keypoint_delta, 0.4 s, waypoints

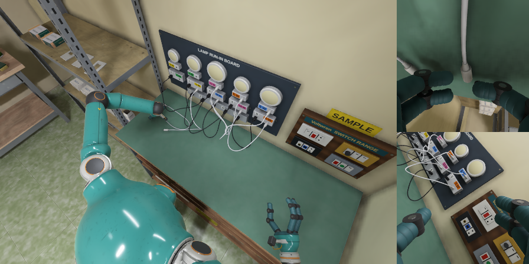R 240 765 179, 2 -7 100, 52 -85 -7, 79, tips 0 -48 146, 12 47 147, -12 48 147. L -348 1005 837, -27 80 54, -72 21 -66, 20, tips 0 19 129, 12 -18 130, -12 -18 131. Base. Camera 1024, -6 83 55, 100 7 0

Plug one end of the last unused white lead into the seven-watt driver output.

R500500500497503500502496500t500500500i500500500m500500500 L500508500497500498503498504t500500501i500500501m500500501 B500500500
